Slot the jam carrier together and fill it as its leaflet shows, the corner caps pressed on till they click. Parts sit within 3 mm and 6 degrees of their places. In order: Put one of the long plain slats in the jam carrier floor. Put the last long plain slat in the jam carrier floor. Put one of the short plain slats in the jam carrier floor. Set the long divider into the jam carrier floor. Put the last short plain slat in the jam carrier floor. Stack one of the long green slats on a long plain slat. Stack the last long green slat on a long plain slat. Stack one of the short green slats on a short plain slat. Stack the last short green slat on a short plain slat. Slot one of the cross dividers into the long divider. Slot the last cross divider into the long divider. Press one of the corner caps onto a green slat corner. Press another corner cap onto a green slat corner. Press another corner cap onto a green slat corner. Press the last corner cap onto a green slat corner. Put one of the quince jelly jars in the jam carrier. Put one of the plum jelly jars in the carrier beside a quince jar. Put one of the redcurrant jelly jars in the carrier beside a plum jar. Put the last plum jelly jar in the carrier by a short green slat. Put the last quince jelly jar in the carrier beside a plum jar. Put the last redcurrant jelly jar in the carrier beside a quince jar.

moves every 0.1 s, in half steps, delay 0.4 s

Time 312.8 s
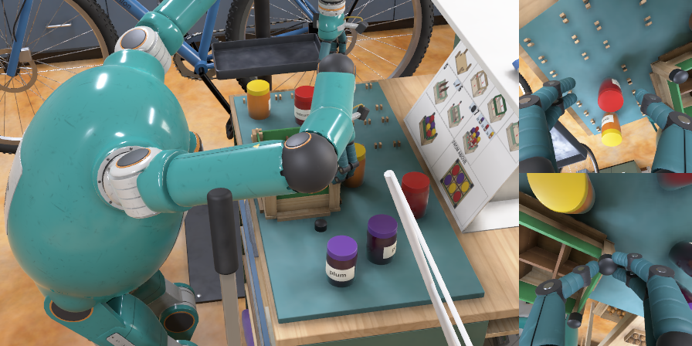C538 R533738554501600500560500420014t500484644i512516646m488516646e516677481 L537724636501600500462500407076t500547645i512454646m488454647e478675681

hold
hold
R500506500
R500500500
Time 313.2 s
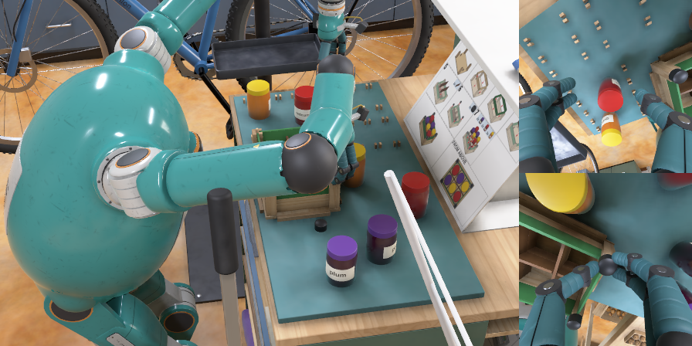C538 R533738554501600500560499420014t500484644i512516646m488515646e516677481 L536724635501600500462500407076t500547645i512454646m488454647e478675681

R500498500
R500496500
hold
R500496500
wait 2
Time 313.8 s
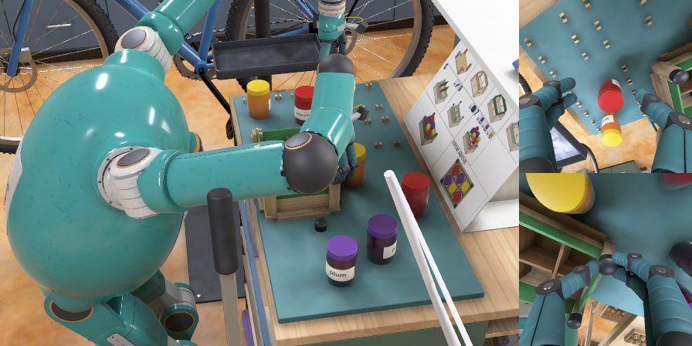C538 R533738554500600500560500420014t500484644i512516646m488515646e516677481 L537724636501600500462500407076t500547645i512454646m488454647e478675681

R502500500t500520491i500483493m500483493
Rt500507497i500494498m500494498
Rt500499500i500501500m500501500
R500496500t500498500i500502500m500502500
R500484500t500498500i500503500m500503500
R500470498t500497500i500504500m500504500e492482499
R495458489500494500500t500488500i500512500m500513500
R487460476500486500500m500512500
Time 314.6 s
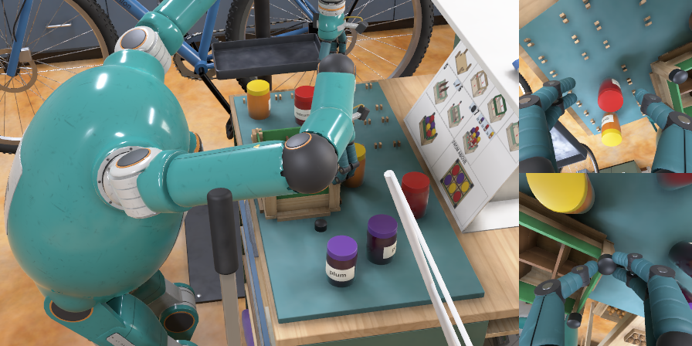C538 R533738554500600500560500420019t500481645i512518646m488517646e516677481 L537724636501600500462500407076t500547645i512454646m488454647e478675681

R474498450500476500500
R466540433500468500500t500496500
R470566438500472502500
R479570457500480502500
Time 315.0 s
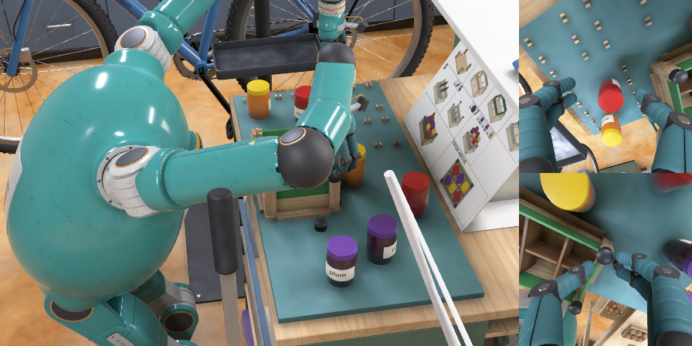C538 R532730551501600500564500423037t500472645i512526646m488527646e513674479 L537724636501600500462500407076t500547645i512454646m488454647e478675681

R490554481e495518479
R497534496500496500500
R498516500
hold
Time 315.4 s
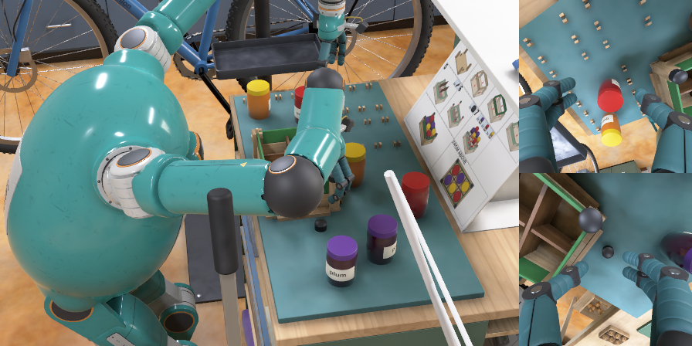C538 R526741539500600500578500437044t500469645i512530646m488531646e509680466 L537724635501600500462500407076t500547645i512454646m488454647e478675681

hold
hold
R502516500t500503500i500496500m500496500
R502534498t500504500
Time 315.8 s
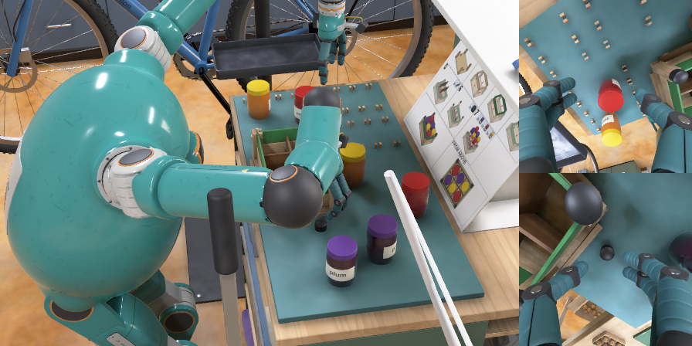C538 R525746538500600500579500439044t500469645i512530646m488531646e509681465 L537724636501600500462500407076t500547645i512454646m488454647e478675681

R500544498i500495500m500495500
R500542500t500504500i500496500m500495500
R500532502t500504500i500496500m500496500
R500522502i500496500m500496500
R500512500t500504500i500496500m500496500
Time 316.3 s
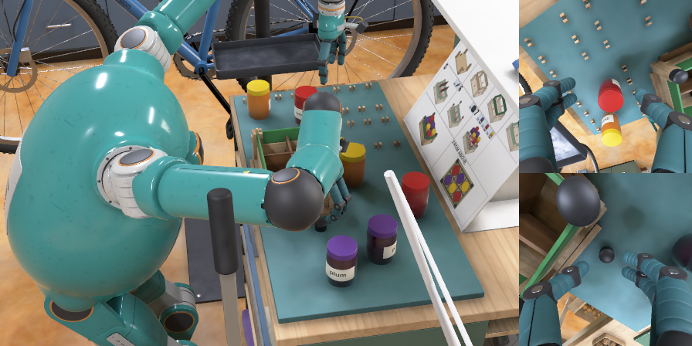C538 R526751538500600500579500438039t500471645i512527646m488528646e510684465 L537724636501600500462500407076t500547645i512454646m488454647e478675681

Rt500504500i500496500m500496500
Ri500496500m500496500
Rt500504500i500496500m500496500
Ri500496500m500496500
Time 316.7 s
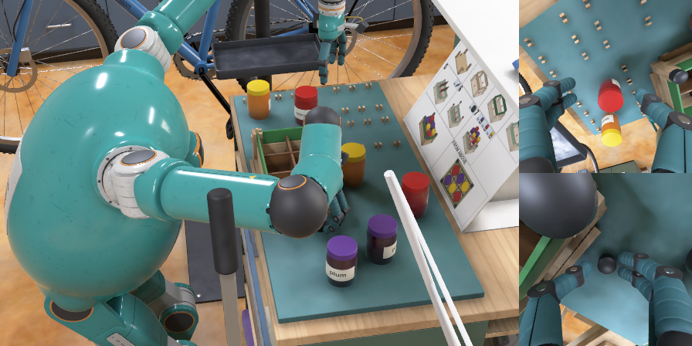C538 R526757538500600500579500439030t500475645i512523646m488523646e511687466 L537724636501600500462500407076t500547645i512454646m488454647e478675681

Rt500504500i500496500m500496500
Rt500499500i500496500m500496500
Rt500503499i500498499m500497499
Rt500514494i500490496m500489496
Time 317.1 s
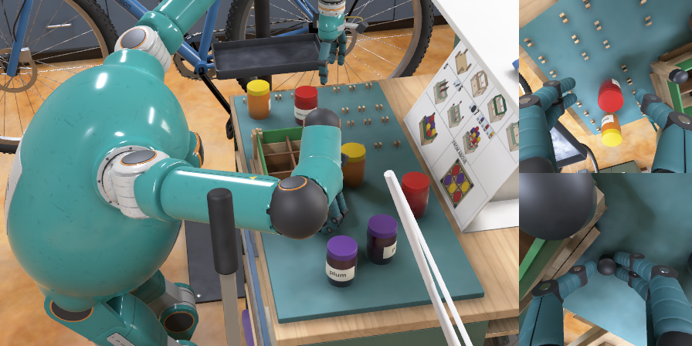C538 R526758538500600500579500438021t500480645i512518646m488518646e511687466 L537724636501600500462500407076t500547645i512454646m488454647e478675681

R500492500t500526488i500483492m500483492
R500478500t500528486i500480491m500480491
R499456504500504500500i500479491m500479491
R497428510500510500500e491464507
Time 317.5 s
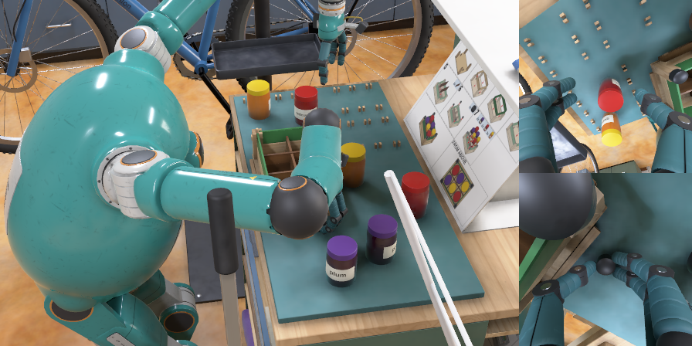C538 R526758538500600500579500438018t500481645i512516646m488516646e511687466 L537724636501600500462500407076t500547645i512454646m488454647e478675681

R489406523500522500500e492450517
R480396542500540500500e498444534
R470408561500554502500e505444553
R462434576500566502500e511448570
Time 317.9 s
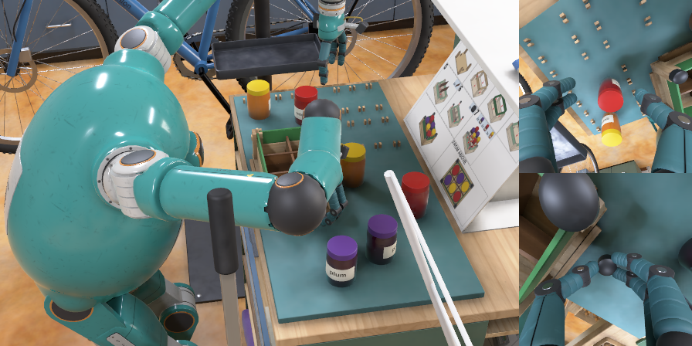C538 R525748539500600500577500436015t500483644i512515646m488516646e510682466 L537724635501600500462500407076t500547645i512454646m488454647e478675681

R456462587500574500500e512452580
R451482594500578500500
R451496594500578500500
R451500594500578500500
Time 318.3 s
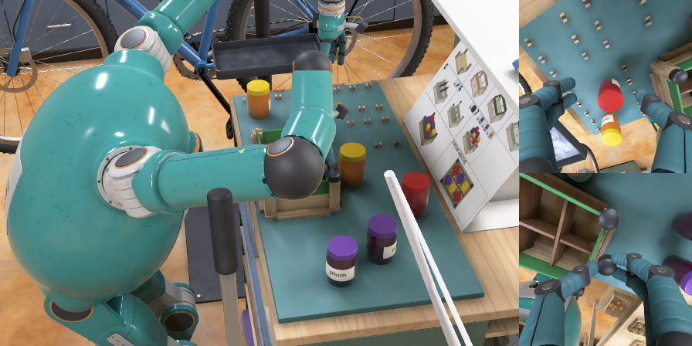C538 R519729551500600500547500412015t500483644i512515646m488516646e510670476 L537724636501600500462500407076t500547645i512454646m488454647e478675681

R451500594500578502500e491462600
R451500594500576500500e481460600
R452500590500576500500e475466596
R457502581502572500500e473474583
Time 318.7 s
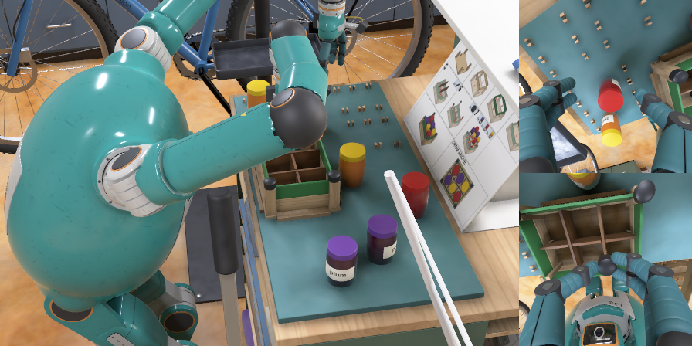C538 R508727572500600500490500400015t500484644i512515646m488516646e512662497 L537724636501600500462500407076t500547645i512454646m488454647e478675681

R467510566502564500500e475482569
R475526549502550500500
R484534532502532500500
R492532515500514500500
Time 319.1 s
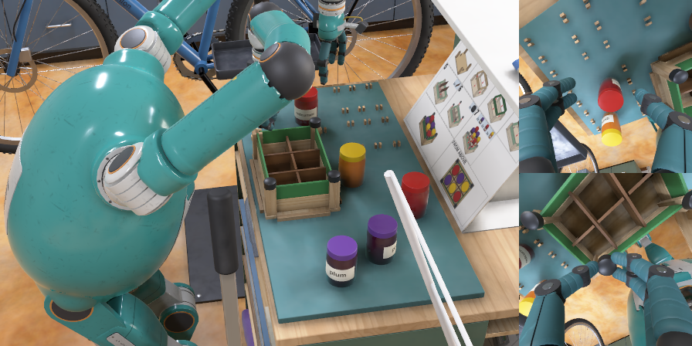C538 R498727591500600500439500421015t500484644i512515646m488516646e507654519 L537724636501600500462500407076t500547645i512454646m488454647e478675681

R497522504500504500500
hold
R500502500
R500500500
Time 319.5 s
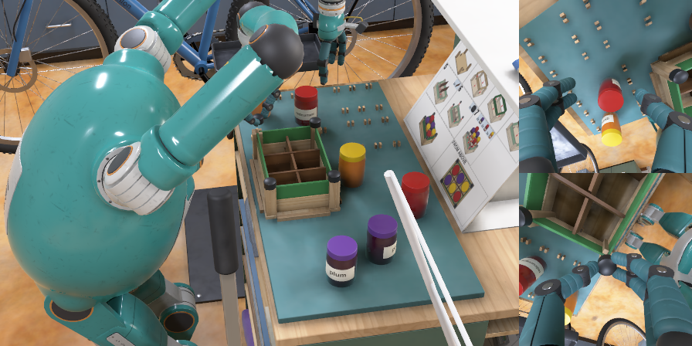C538 R494732599500600500421500439015t500484644i512515646m488516646e505654527 L537724636501600500462500407076t500547645i512454646m488454647e478675681

hold
R500502500
R498504500t500525488m500478490
R498508500
R498510500
R500512500
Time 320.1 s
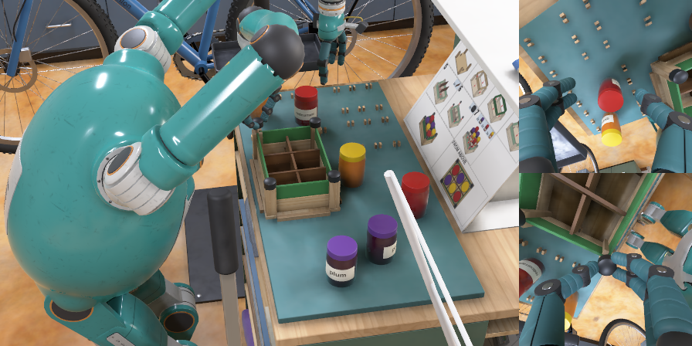C538 R494734599500600500420500440015t500484644i512515646m488516646e505655528 L537724636501600500462500407076t500547645i512454646m488454647e478675681

R500512500
R500512500
R500510500
R500508500 L500500500
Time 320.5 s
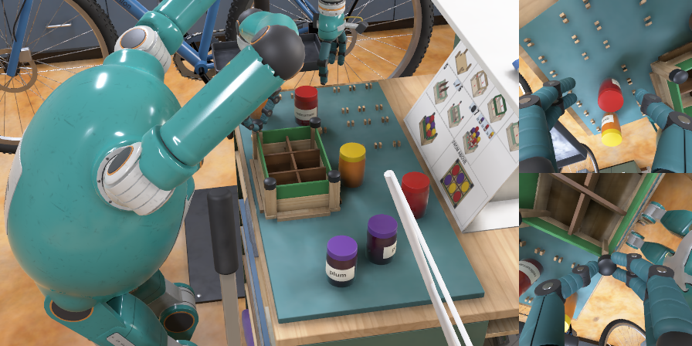C538 R494736599500600500420500440015t500483644i512515646m488516646e505655529 L537724636501600500462500407076t500547645i512454646m488454647e478675681

R500510500
R500512500
R500512500
R500512500
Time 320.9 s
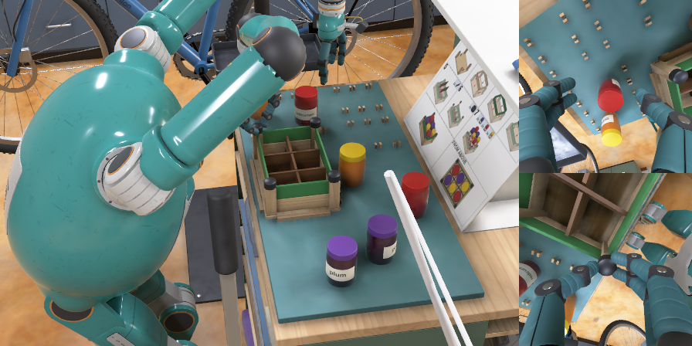C538 R494738599500600500420500440015t500484644i512515646m488516646e506656529 L537724636501600500462500407076t500547645i512454646m488454647e478675681

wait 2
R500506500
R500500500
R502496500
R502496500
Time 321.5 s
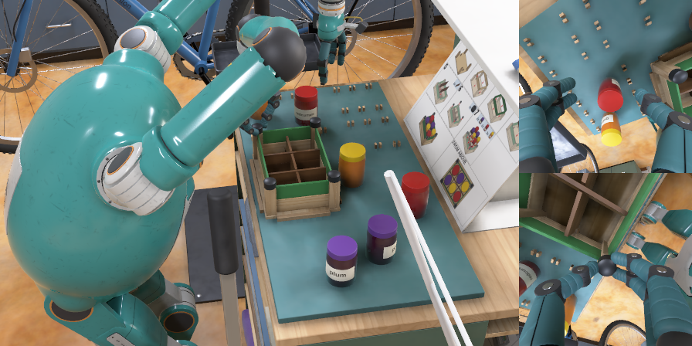C538 R494738599500600500420500440014t500483644i512515645m488515646e506656529 L536724635501600500462500407076t500547645i512454646m488454647e478675681

R500496500
R500496500
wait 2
R500500500t500522490i500483493m500482492
R500502500t500510496i500493497m500492497
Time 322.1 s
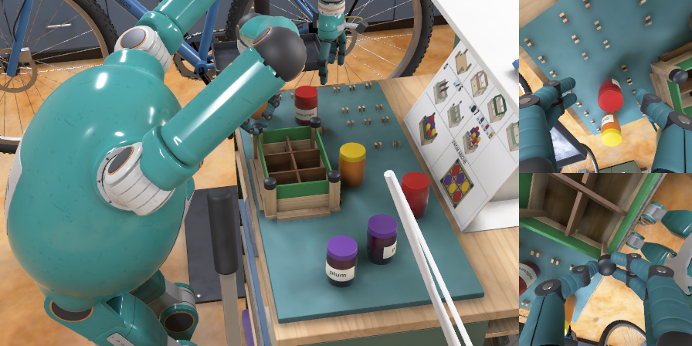C538 R494738599500600500420500440015t500483644i512515646m488515646e506656529 L537724636501600500462500407076t500547645i512454646m488454647e478675681

Rt500499500i500501500m500501500
R502496500t500498500i500502500m500502500
R502482500t500497500i500502500m500503500
R503466496t500497500i500503500m500503500
R506442483t500489500i500511500m500511500
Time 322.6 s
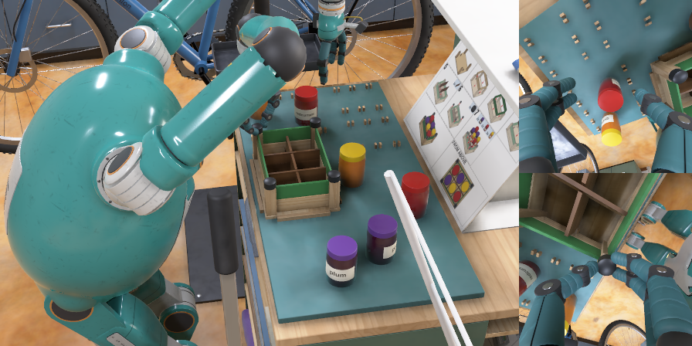C538 R494738599500600500420500440016t500483644i512516646m488516646e506656529 L536724636501600500462500407076t500547645i512454646m488454647e478675681

R515428466500502500500t500481501i500520501m500519501 L501500496
R524438441t500475501i500526501m500525501 L502500484
R533462418500500500500i500520500e500486411 L504500466
R544482395e502498391 L511500433
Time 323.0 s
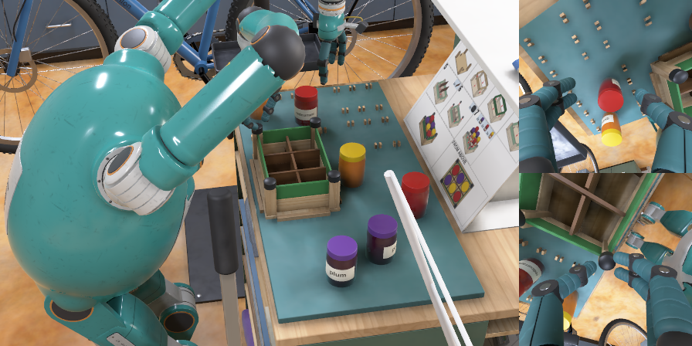C538 R494733598500600500420500439023t500479645i512519646m488520646e505655528 L537724636501600500462500407076t500547645i512454646m488454647e478675681

R552494378m500505499e502512375 L515500403e548486444
R556502368e497522369 L515500383e554484426
R556502364i500501500e485528369 L517498373e556486415
R556502364e475534372 L517500369e555492404
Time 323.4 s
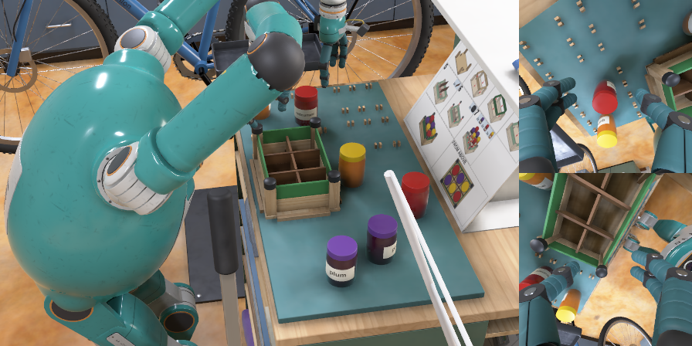C538 R500721584500600501420501440071t500455646i512543647m488543647e504650513 L537724630501600499462500407076t500547645i512454646m488454647e480675679

R556500366e467540383 L516500375e549496402
R556500366e460542392 L516506381e541500403
R556502366e454544403 L514512395e532504411
R553500372e452542417 L510520425
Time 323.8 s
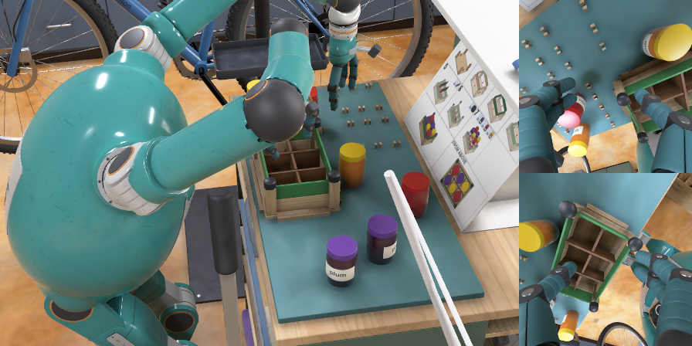C538 R514721551500600501420501440076t500453646i512546647m488546647e502657477 L541724601500600500462500407076t500547645i512454646m488454647e494671658

R550502381e456538434 L506522454
R543516401 L503514480
R534530422 L501506496
R523532449
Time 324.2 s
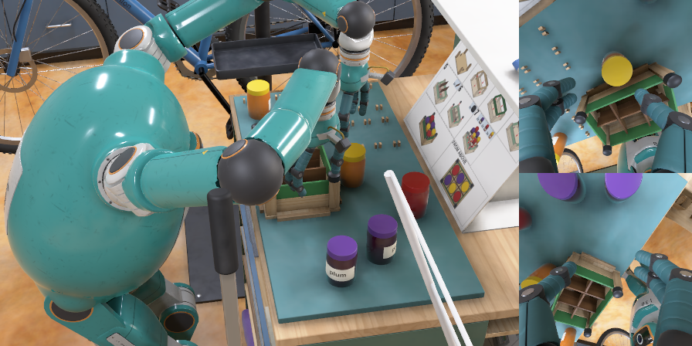C538 R525721522499600501420500440076t500453646i512546647m488546646e492666455 L544726579500600500462500407076t500548645i512454646m488454647e502672640

R514526470
R506514487
hold
hold
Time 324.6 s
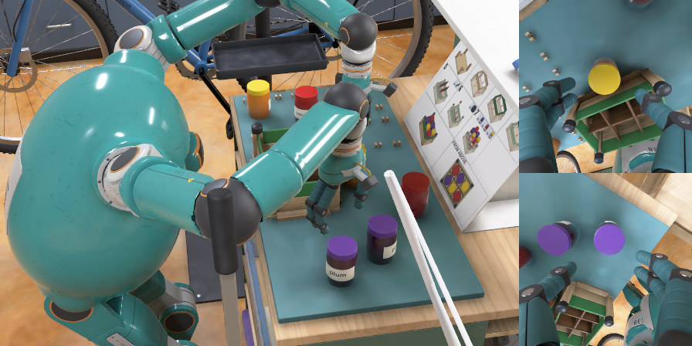C538 R532726505499600501420500440076t500453646i512546647m488546646e486672447 L545728576500600500462500407076t500548645i512454646m488454647e502673637

hold
hold
L502516498t500495500i500505500m500505500
L502532498
L500542500t500495500i500505500m500505500
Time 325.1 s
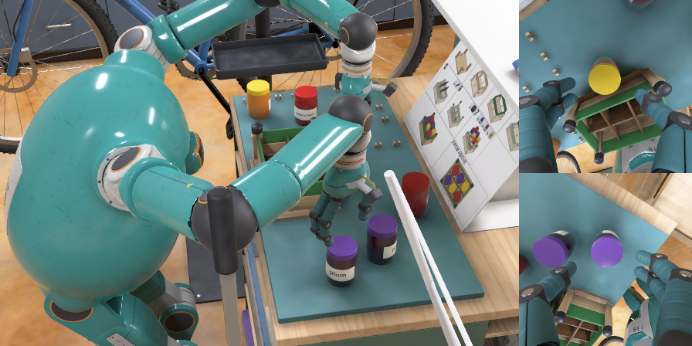C538 R534728503500600501420500440076t500453646i512546647m488546646e485674446 L545728576500600499462500407076t500548645i512454646m488454647e502673638

L500542500t500495500i500505500m500505500
L500534500t500495500i500505500m500505500
L500522500t500495500i500505500m500505500
L500512500t500495500i500505500m500505500
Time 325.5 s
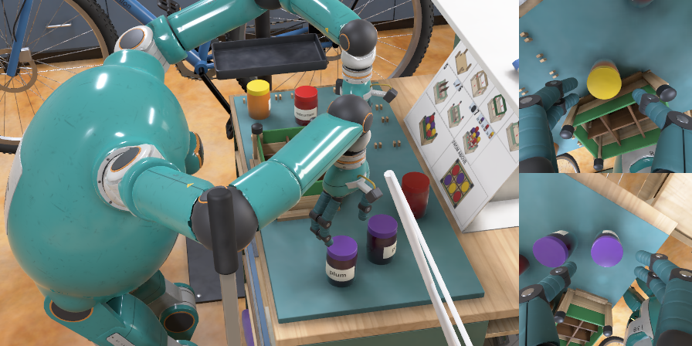C538 R534728503500600501420500440076t500453646i512546647m488546646e485674446 L545734576500600500462500407068t500543645i512458646m488458647e503676638

Lt500495500i500505500m500505500
Lt500495500i500505500m500505500
Lt500495500i500505500m500505500
Lt500495500i500505500m500501500
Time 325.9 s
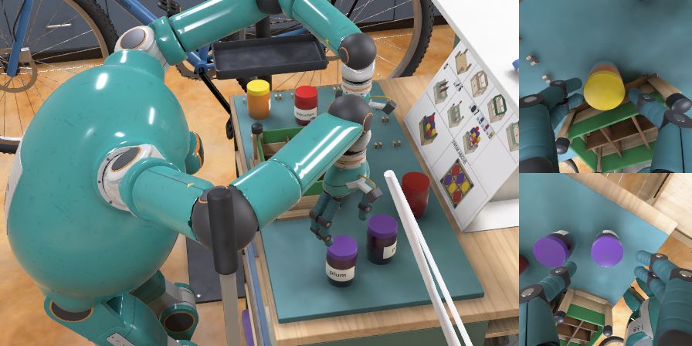C538 R534728503500600501420500440076t500453646i512546647m488546646e485674446 L545739576500600500462500407057t500538645i512463647m488463647e504678638

Lt500498500i500502500m500502500
Lt500486497i500510498m500511498
Lt500475492i500519495m500521495
L500494500t500470489i500524493m500525493
L500480500
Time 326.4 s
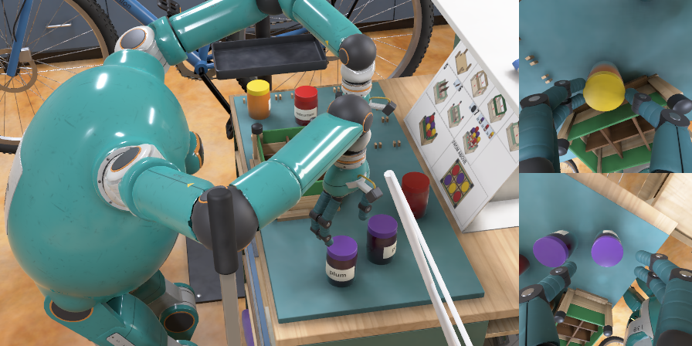C538 R534728503500600501420500440076t500453646i512546647m488546646e485674446 L545739576500600499462500407047t500532646i512468647m488467647e504678638

L500456500t500470488i500525493m500526492
R500500500 L500428500t500470489
L495408495500494500500
L480400483500484500500
L460410468502472500500e475444473
L436434451500456500500
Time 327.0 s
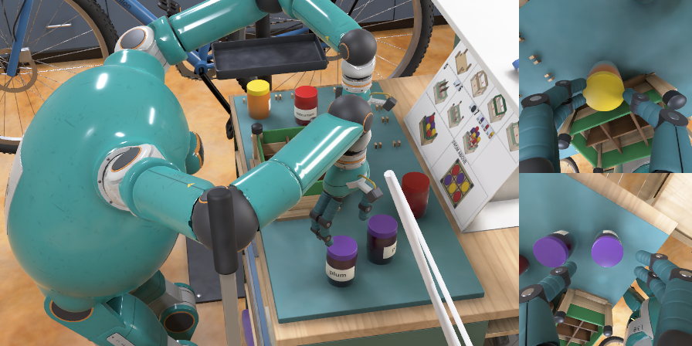C538 R534728503500600501420500440076t500453646i512546647m488546646e485674446 L545733576500600499462500407045t500531645i512469646m488467647e503675638

L423462443500448500500
L426488448500450500500
L443506458500460502500
L467518475500476502500
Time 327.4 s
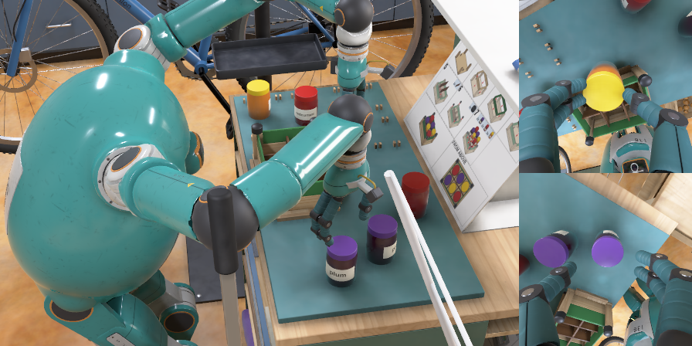C538 R534728503500600501420500440076t500453646i512546647m488546646e485674446 L539713571501600500477500403045t500531645i512469646m488467646e498664633

L485518490500488502500
hold
hold
hold
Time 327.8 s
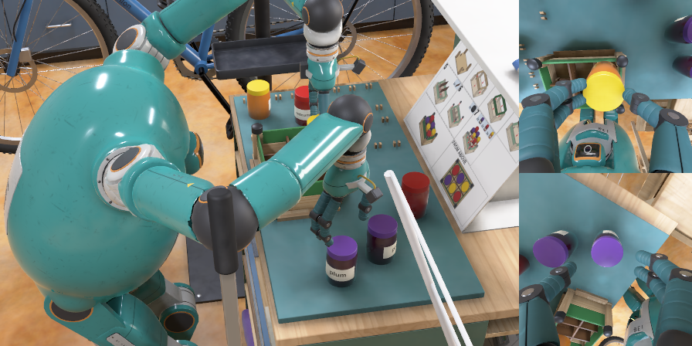C538 R534728503500600501420500440076t500453646i512546647m488546646e485674446 L524712561500600500510500401045t500531645i512469646m488467646e496659629

hold
L502504500
L502512500502500498500
L500520500
L500524500
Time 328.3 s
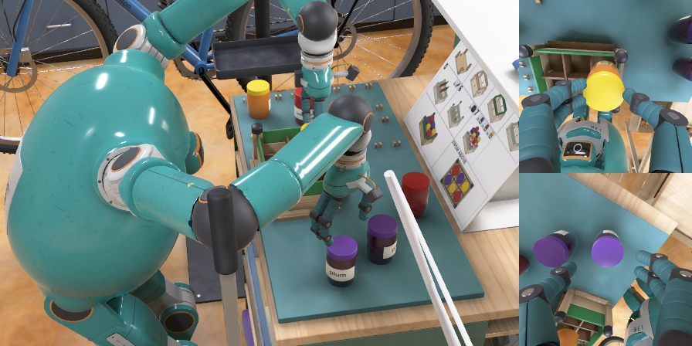C538 R534728503500600501420500440076t500453646i512546647m488546646e485674446 L524714560500600500513500401045t500531645i512469646m488467646e496660629

L500524500
L500522500
L500520500e502502500
L500520500e502502500
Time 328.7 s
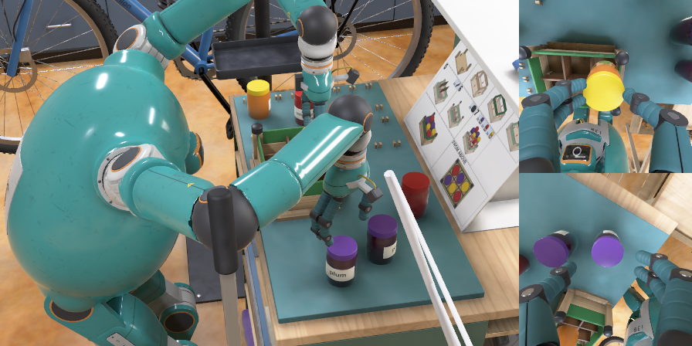C538 R534728503500600501420500440076t500453646i512546647m488546646e485674446 L524717560500600500513500401045t500531645i512469646m488467646e497661629

L498520500e504506499
L498520500e504508501
L500510500e502504500
hold
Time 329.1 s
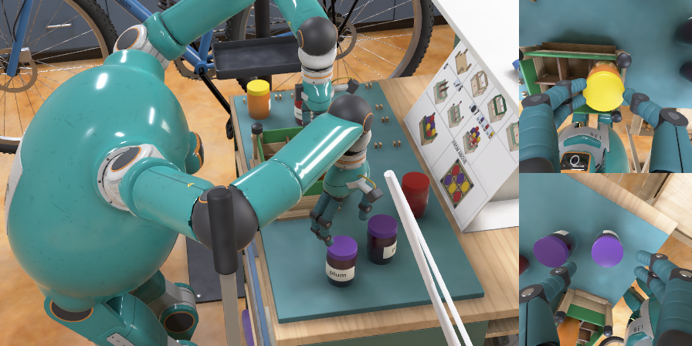C538 R534728503500600501420500440076t500453646i512546647m488546646e485674446 L524722560501600501513501401045t500531645i512469646m488467646e498662629

hold
hold
R500518498t500504500i500496500m500496500 L500510500
R499534496t500505500i500495500m500495500 L500522500
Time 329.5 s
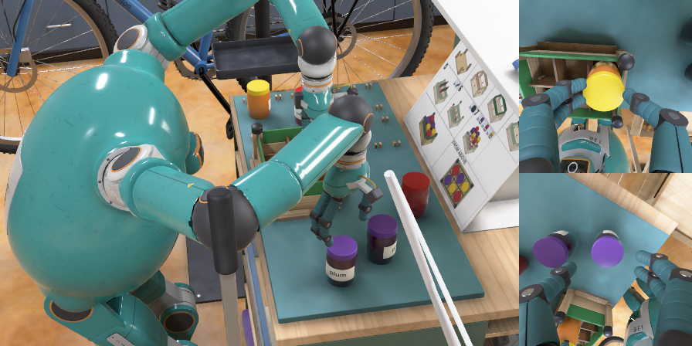C538 R534728503500600501420500440076t500453646i512546647m488546646e485674446 L524726560500600501513501401045t500531645i512469646m488467646e499663630

R498542498i500495500m500495500 L500530500
R498542500t500504500i500495500m500495500 L500532500
R498534500t500504500i500495500m500495500 L500534500
R500522500t500504500i500495500m500495500 L500532500
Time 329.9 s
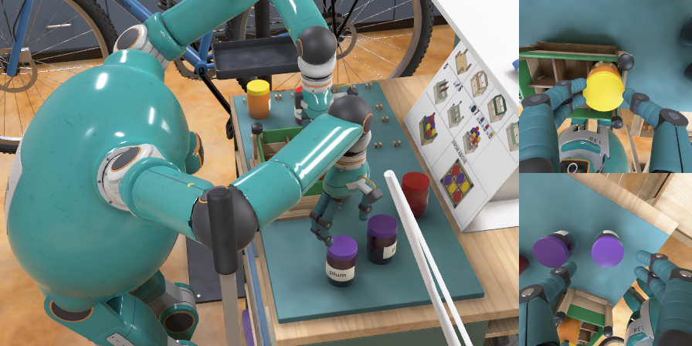C538 R534731502500600500420500440073t500454646i512545647m488545646e485675445 L524727560501600501513500401045t500531645i512469646m488467646e499664630

Rt500505500i500495500m500495500 L498524500
R500502500t500505500i500495500m500495500 L500514500
Rt500505500i500495500m500495500 L500506500
Rt500505500i500495500m500495500
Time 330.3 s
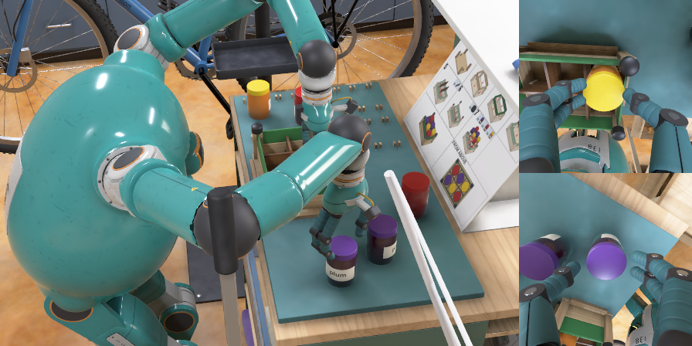C538 R533739502500600500420500440063t500459646i512539647m488539646e486677445 L524735560500600501513501401045t500531645i512469646m488467646e501668630

Rt500505500i500495500m500495500
Rt500505500i500499500m500501500
Rt500507498i500495499m500495499 L500504500t500477492i500519495m500520495
Rt500518495i500486497m500486497 Lt500492498i500506499m500507499
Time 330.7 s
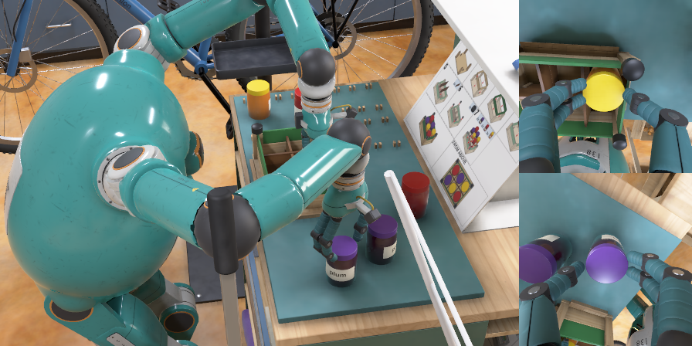C538 R533739502500600501420500440052t500465646i512534647m488534647e486677445 L524737560501600500513500401045t500531645i512469646m488467646e501668630

Rt500528490i500477494m500476494 L500502500t500501500i500499500m500499500
Rt500529489i500476493m500475493 L500500500t500502500i500498500m500498500
R500498500t500530489i500475493m500475493 L500496500t500503500i500497500m500497500
R499486510 L500484502t500504500i500496500m500496500
R497468524m500475493 L499466506t500514500i500487500m500488500
R494442548e518468529 L499442522500498500500
R489418571e527454544 L500426544500494500500m500492500
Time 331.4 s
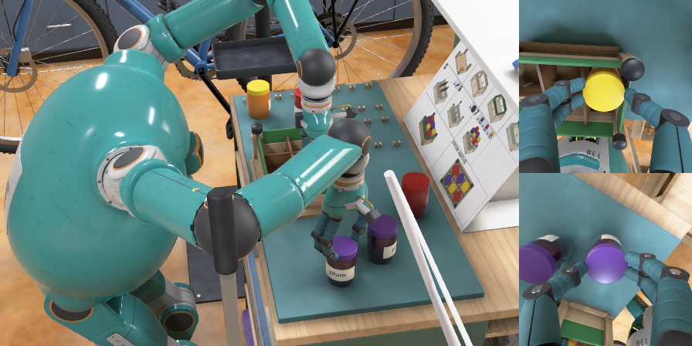C538 R533740502500600500420500440045t500469645i512531646m488532646e486677445 L524737560501600501513500401050t500533645i512467646m488465647e501668630

R485402597e536444563 L500440577500492500500
R483406613 L498464605500490500500e466482590
R482424621 L498484623500488500500e460494606
R482446623 L499494633500488502500e453504611
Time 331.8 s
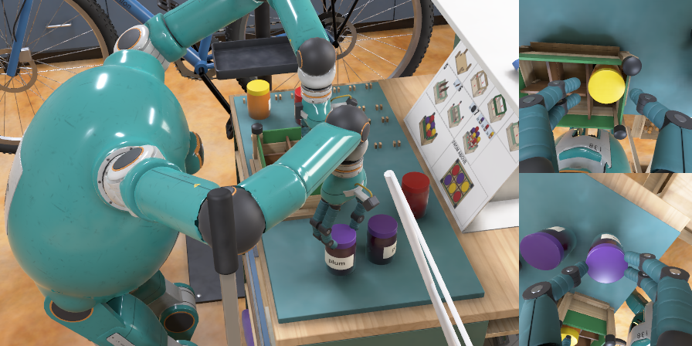C538 R533731509500600501420500440045t500469645i512531646m488532646e490671450 L524728563501600501515501401072t500545645i512456647m488455647e498663634

R482472623 L498502637500488502500e447514610
R482488623 L498502637500488500500e442518603
R480496620 L498502637502486500500e437522595
R481498614 L499504631502486500500e435522582
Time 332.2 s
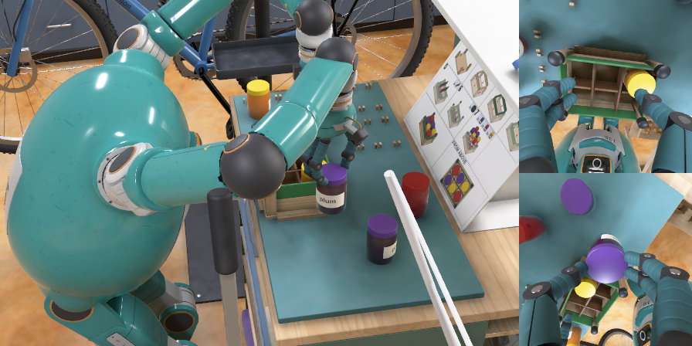C538 R529713534500600500420500440045t500469645i512531646m488532646e499659469 L524721586501600500522500403076t500547645i512454646m488454647e489662656

R485506599 L499516617500488500500e442528569
R487508581 L497528596500490500500e450528556
R491516553 L499532566e467522536
R494518531 L499526540502496500500
